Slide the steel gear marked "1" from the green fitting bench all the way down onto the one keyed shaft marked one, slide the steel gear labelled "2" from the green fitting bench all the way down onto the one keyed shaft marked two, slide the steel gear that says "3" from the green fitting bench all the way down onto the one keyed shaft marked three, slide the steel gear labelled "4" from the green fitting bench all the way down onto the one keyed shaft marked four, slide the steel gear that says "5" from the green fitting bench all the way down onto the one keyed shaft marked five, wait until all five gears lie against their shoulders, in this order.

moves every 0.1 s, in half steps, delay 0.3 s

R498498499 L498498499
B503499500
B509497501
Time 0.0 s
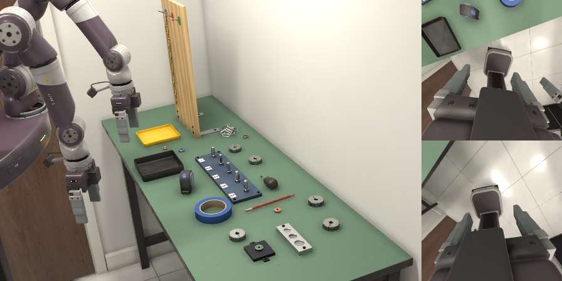C525 R399694562500600500486500401094e381570560 L424670627501600500487500401094e381558638

B518495503
B527493504
R505502498 B536490506
L505502498 B543488507
B549486507
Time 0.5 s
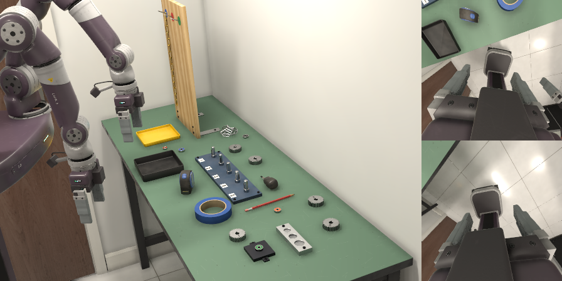C525 R404694561500600500487500401094e385570558 L428669626501600500487500401094e384558636

B555485508
B559484509
B562483510
B564482510
B564482509
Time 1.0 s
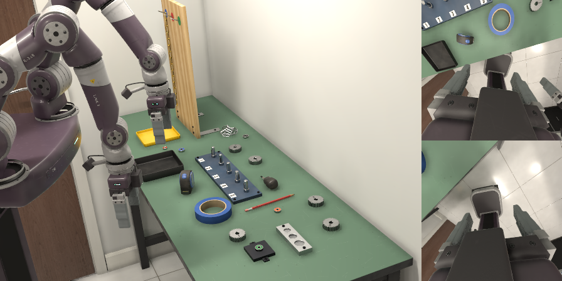C525 R431694552500600500489500401094e409570550 L453669618501600500490500401094e407558628

B563483509
B561483509
B557484509
B552486508
B546487507
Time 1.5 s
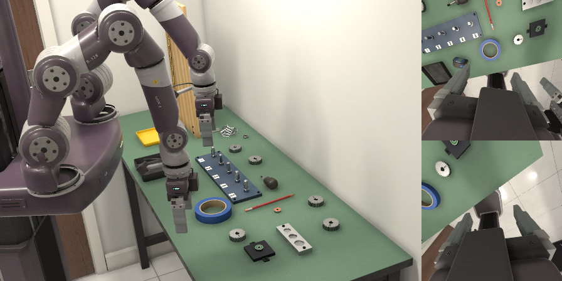C525 R466695542499600500493500400094e444570540 L486670609500600500494500400094e439558617

B539489506
B531491505
B523494503
B514496502
hold
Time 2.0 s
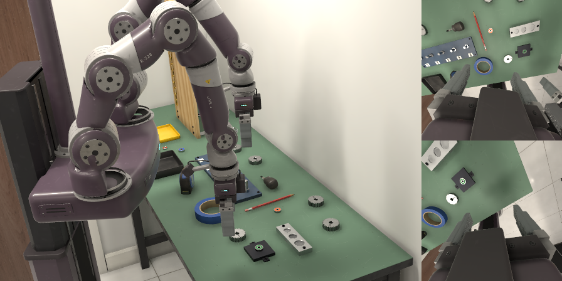C525 R493695535499600500496500400094e472570532 L510670603500600500496500400094e464558610

hold
hold
hold
hold
hold
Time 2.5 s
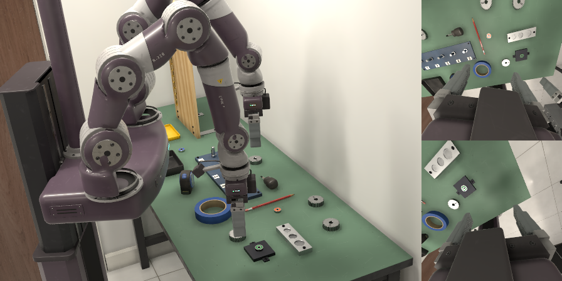C525 R497694534500600500496500400094e479569530 L514669602501600500497500400094e471558608

hold
hold
hold
hold
L492510492500506500500
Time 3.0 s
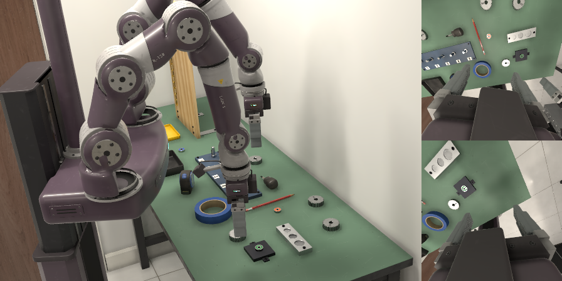C525 R497694534499600500496500400094e479570530 L515670602500600500497500400094e471558608

L485524483500514500490
L472546469500528500500
L460566455500540500491
L453580446500548500500
L449588442500552500492
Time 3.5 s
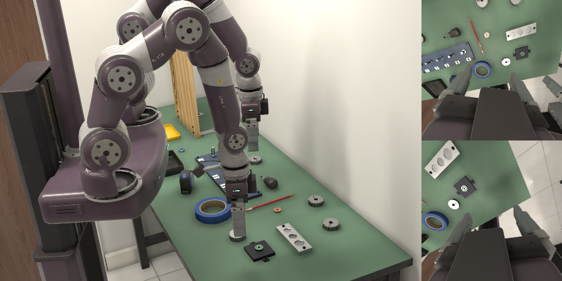C525 R497694534499600500496500400094e479570530 L513674599501600500489500401084e472559607

L449590442498552499500
L450590444498550499496
L458590454498546499500
L467592465498538499500
L479588478498528499500
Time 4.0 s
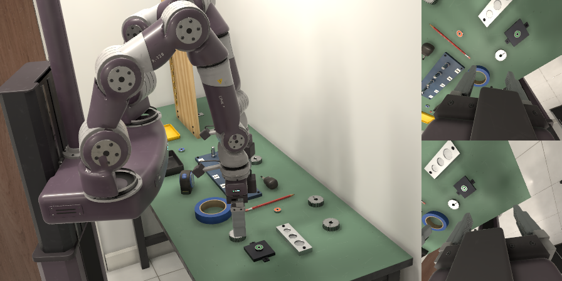C525 R497694534499600500496500400094e479570530 L500698584500600501446501416063e481571593

L487578490498520499500
L493558497499514497500e524556480
L496534500e516534487
L497516501500502500500
L500504500
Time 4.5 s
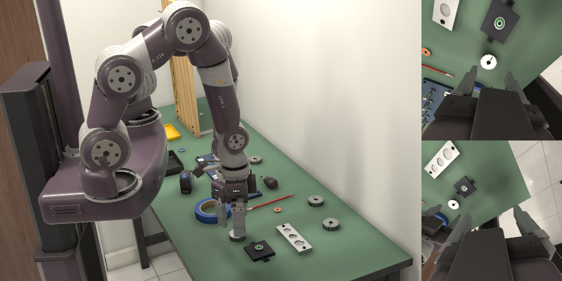C525 R497694534500600500496500400094e479570530 L494721577499600500424500435063e489593580

hold
hold
hold
hold
hold
L497498501
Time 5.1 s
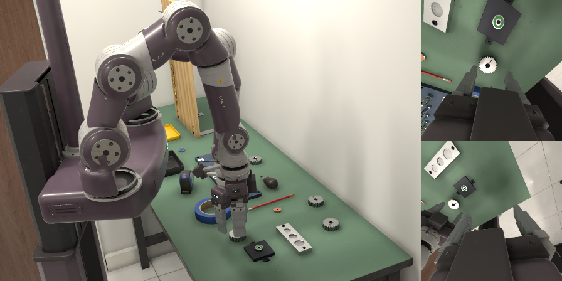C525 R497694534499600500496500400094e479570530 L494724577500600500423500436063e491597578

hold
L497498501
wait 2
L504506502
L509518504498502499500
L512532503
L510540502
L506534502
L501522503501500498500
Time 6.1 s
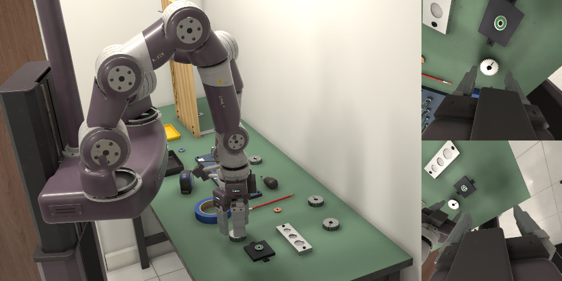C525 R497694534499600500496500400094e479570530 L495727577500600500423500437063e492599579

L497510501
hold
hold
L500498500500500500465
hold
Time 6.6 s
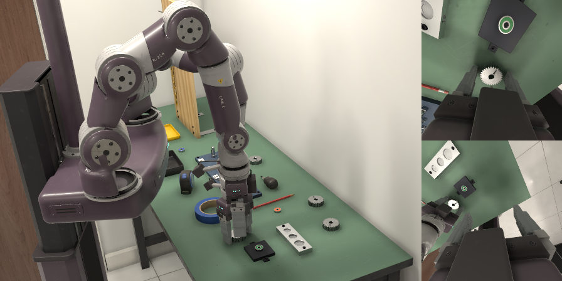C525 R497694534499600500496500400094e479570530 L497734578500600500422500437063e495607579

hold
hold
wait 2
L497484501
L497464501
L498436506500498500500
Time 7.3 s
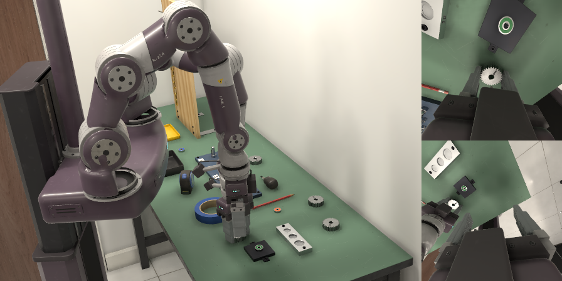C525 R497694534499600500496500400094e479570530 L497734578500600500422500437047e495607579

L496412516500494500500
L493406543500486500500
L490416570499476502500
Re502500501 L488446595501466503500e473450591
L486474611501458503500
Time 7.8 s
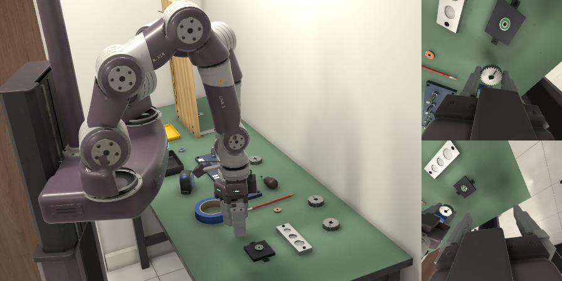C525 R497694534499600500496500400094e479570530 L497718580501600499425500434047e491594582

L484488617502456501500
L486494616502456501500
L486498616502456501500
L486498616502456501500
L486498618502456501500
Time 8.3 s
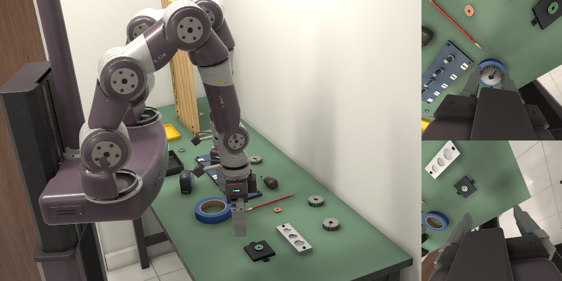C525 R497694534499600500496500400094e479569530 L493709609500600499452499412047e488582606

L486498616502456501500
L487498614500456500500
L487498614501456498500
L488498616501456498500
L485498619500454500500
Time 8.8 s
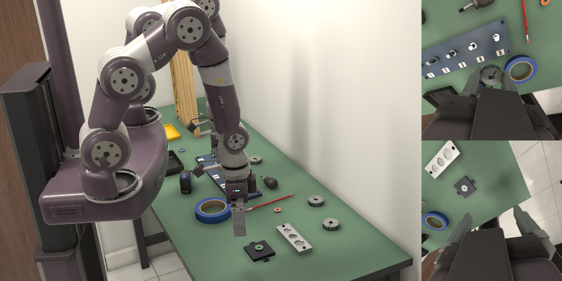C525 R497694535499600500496500400094e479570530 L490709642499600500491500400047e483582636

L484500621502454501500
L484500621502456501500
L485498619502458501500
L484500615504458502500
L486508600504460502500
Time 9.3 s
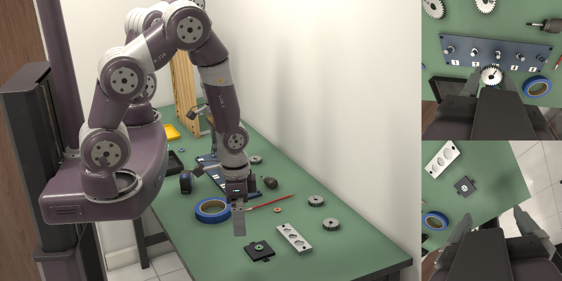C525 R497694535499600500496500400094e479570530 L486709674500600499533499406047e473585657

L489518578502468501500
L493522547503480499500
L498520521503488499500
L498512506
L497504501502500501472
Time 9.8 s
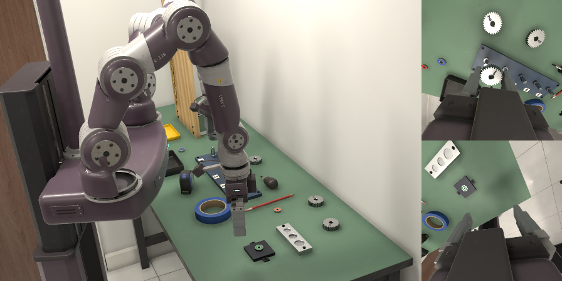C525 R497694535499600500496500400094e479570530 L483712701500600499563499422047e466593671

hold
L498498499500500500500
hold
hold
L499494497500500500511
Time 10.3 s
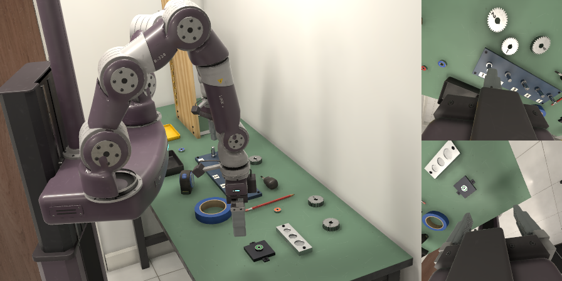C525 R497694535499600500496500400094e479570530 L483714703500600500565500424000e467596673

L499490497500500500539
L503482499
L509476499500498500528
L532474501500494500500
L558482502501490498500
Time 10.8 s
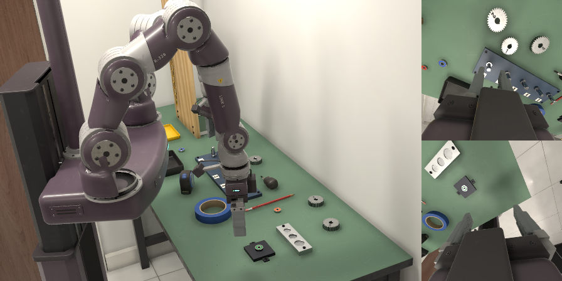C525 R497694535499600500496500400094e479570530 L483713703500600500565500424039e466596672

L564508503500490500500
L558536502500492500500
L539558501501494498500
L515564500501494498500
L503550499
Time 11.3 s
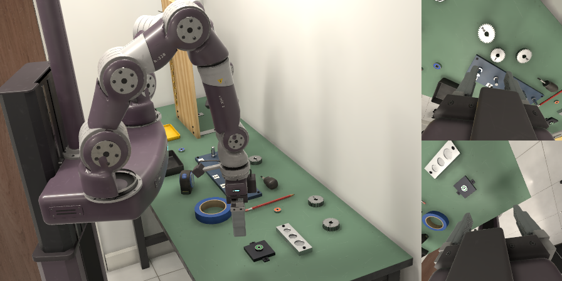C525 R497694534499600500496500400094e479570530 L496711703499600500570500429062e472596670

L499530497
hold
L497502497
L498498499
hold
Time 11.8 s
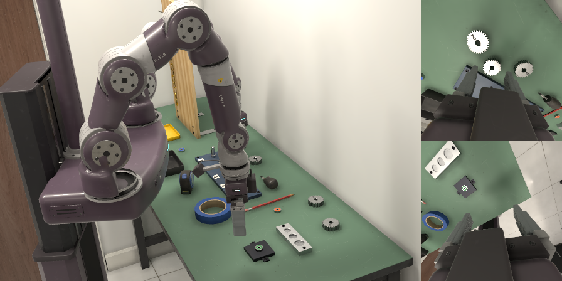C525 R497694535500600500496500400094e479570530 L500725704500600500573500431062e477609672

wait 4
L497496497
hold
hold
L499498497
hold
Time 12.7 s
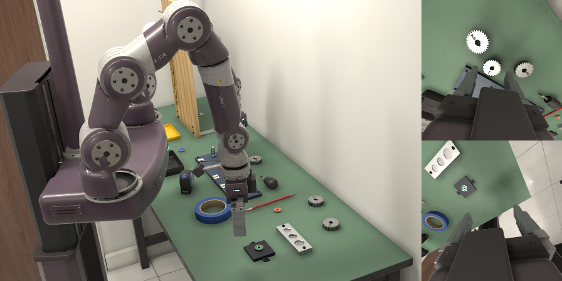C525 R497694535499600500496500400094e479570530 L500725703500600500573500431062e477609672

L499498497500498500500
L498498499500488500500
L498498499502474501500
L498500499502450501500
L499500497500428500500
L499502497500414500500
L498502499500406500500
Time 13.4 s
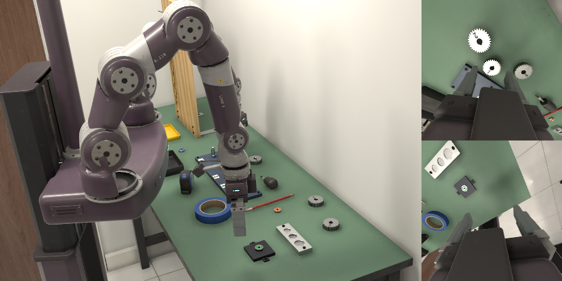C525 R497694535499600500496500400094e479570530 L500725703500600500579500439062e477609672

L498502499502402501500
L499502497502402501500
L499502497501404498500
L498502499501404498500
L498504499502402501500
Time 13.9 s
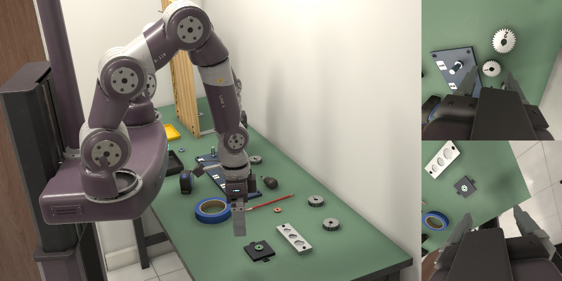C525 R497694535499600500496500400094e479570530 L500726703499600500599501517062e477610672

L499504497502402501500
L499504497500402500500
L498506499500402500500
L498506499502402501500
L499508497502404501500
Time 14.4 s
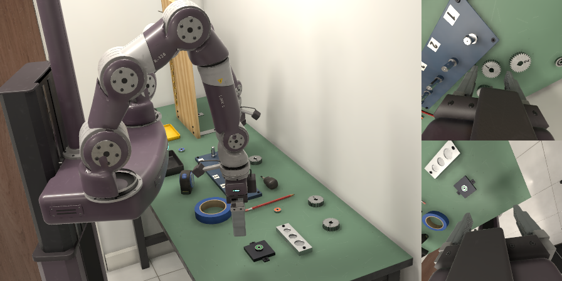C525 R497694535499600500496500400094e479570530 L500727703500600500546500589062e477611672

L499510497501418498500
L498512499501434498500
L498516499502460501500
L499520497502486501467
L499512497500498500500
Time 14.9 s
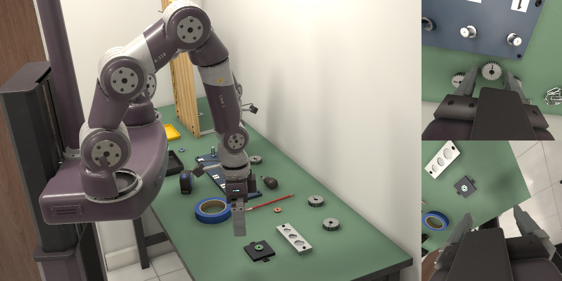C525 R497694535499600500496500400094e479570530 L500730703500600500459500591062e478614673

L498502499
hold
hold
hold
L499484497
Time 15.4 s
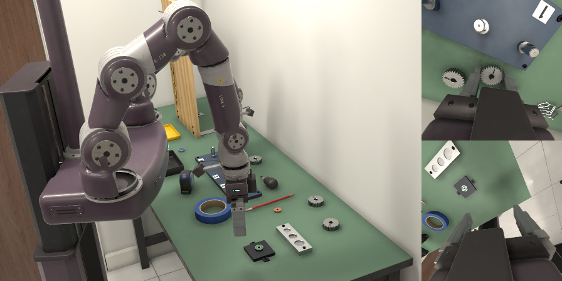C525 R497694535499600500496500400094e479570530 L500734703500600500443500582047e478618673

L499466497500502500500
L496440498500508500500
L494418498500520500500
L488414497498548499500
L482424497498574499500
L480446496498588499500
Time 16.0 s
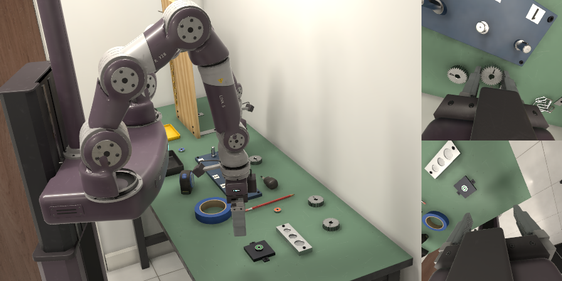C525 R497694535499600500496500400094e479570530 L500727703500600500446500584047e477611672

L481464499500594500500
L479476498500594500500
L480482496500594500500
L480488496500594500500
L478494495500594500500
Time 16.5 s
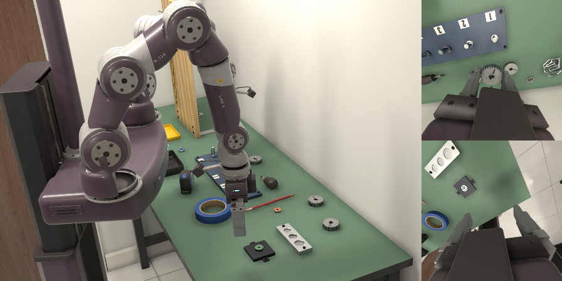C525 R497694535499600500496500400094e479570530 L496711703501600500511500599047e473596670

L478496495500594500500
L480498496500594500500
L479498498500594500500
L480498496499594502500
L482500497499592502500
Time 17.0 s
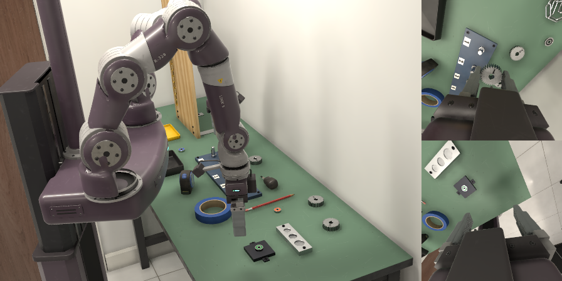C525 R497694535499600500496500400094e479570530 L491708702501600500585499553047e469593669

L482504497500592500500
L482506497500592500500
L484506498500592500500
L488510497500580500500
L491512496500564500500
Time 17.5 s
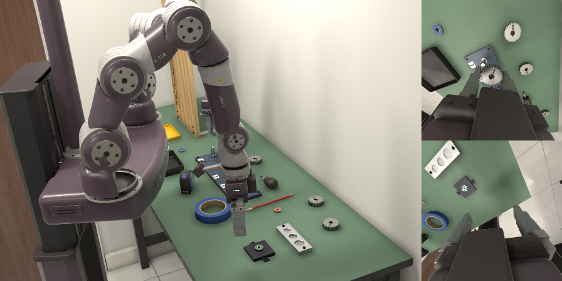C525 R497694535499600500496500400094e479570530 L486710702500600500595500467047e467593670

L494510498500542500500
L496508498501526498500
L496504498501512498500
L497498497500504500500
L499496497
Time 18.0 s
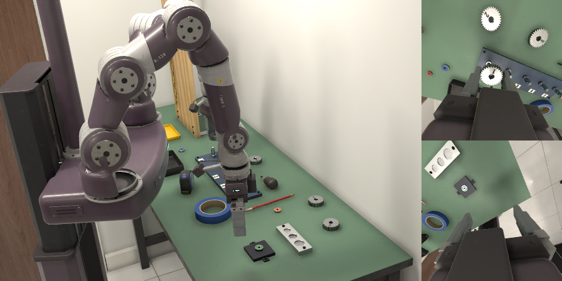C525 R497694535499600500496500400094e479570530 L483713702500600500554500416047e466595672

hold
hold
hold
L494502498500498500500
L490508498
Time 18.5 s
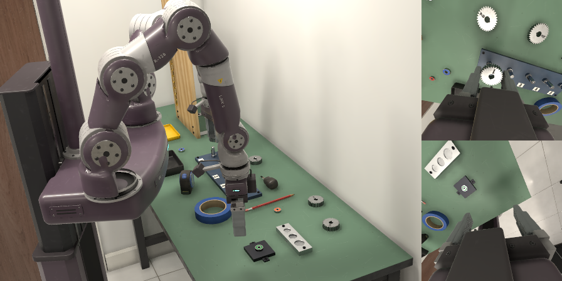C525 R497694535499600500496500400094e479570530 L483714702500600500548500413047e466596672

L490510498501496498500
L490512498
L490514498500496500500
L492512499500496500500
L493510497500496500500
L494510498
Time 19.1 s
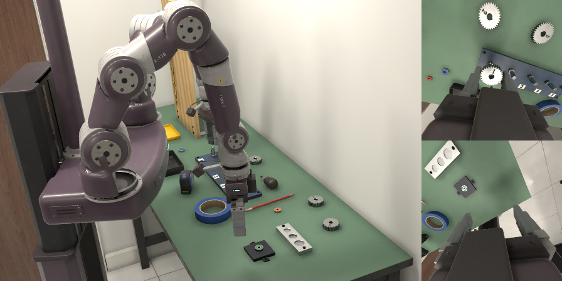C525 R497694535499600500496500400094e479570530 L482717702501600500551500414047e466598673

L496508498502498501500
L498504499
L498502499
L498502499
L499502497
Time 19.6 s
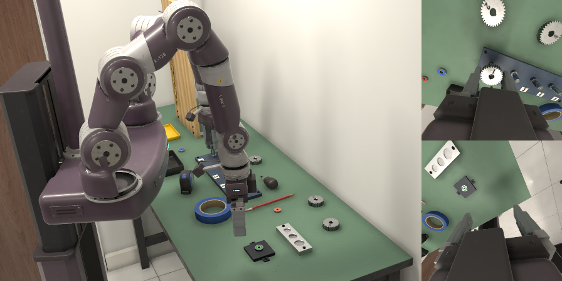C525 R497694535499600500496500400094e479570530 L480721702500600500553500415047e466601674

L499502497
hold
hold
hold
L499500497
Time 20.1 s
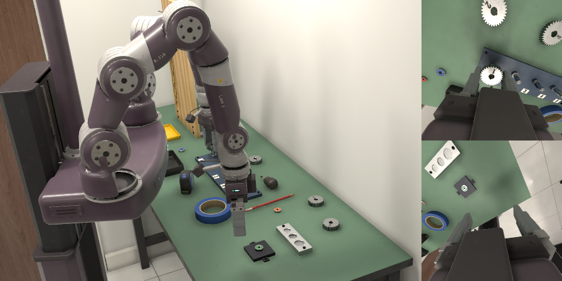C525 R497694535499600500496500400094e479570530 L480722702500600500553501415047e466602675

L499502497
L501508498
L501512498
L501512498
L499516497
L499514497
L499514497
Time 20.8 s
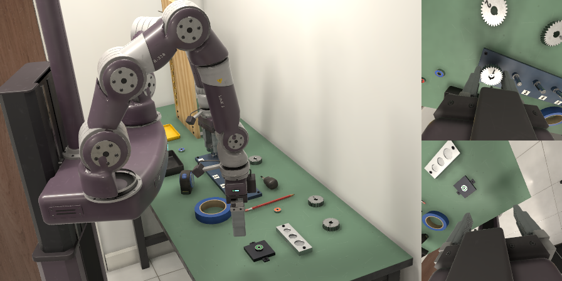C525 R497694535500600500496500400094e479570530 L480724702500600500553501416048e466604675

L499510497
L499508497
L499504497
hold
hold
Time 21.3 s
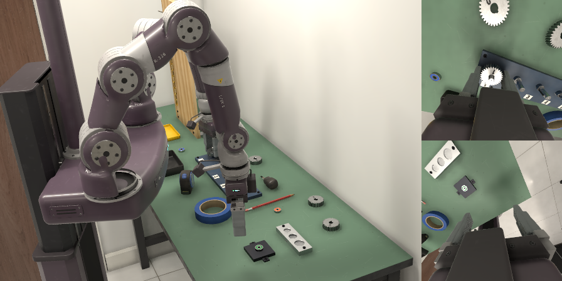C525 R497694535499600500496500400094e479570530 L480728702500600500553500415047e467607676

L499502497500500500515
L499500497
hold
L498492499
L498484499
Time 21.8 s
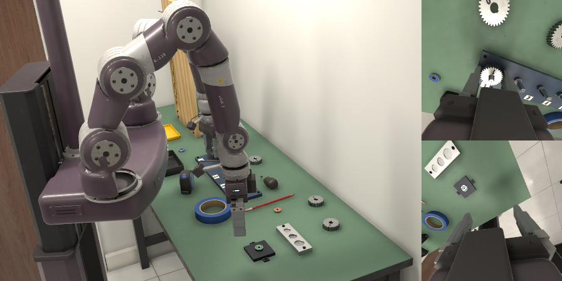C525 R497694535499600500496500400094e479570530 L480729702500600500553500415059e467608676

L498470499
L498446499498500499500
L503424503498496499500
L518422518498486499500
L537434535500474500500
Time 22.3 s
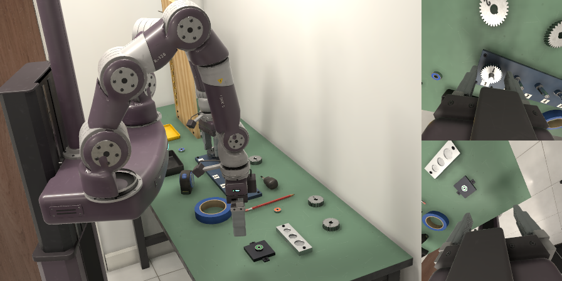C525 R497694535499600500496500400094e479570530 L480726702500600501553501415062e466605675

L556462554499460502500
L569490568497452501500
L568522565500450500500
L557544554501454498500
L534556532501464498500
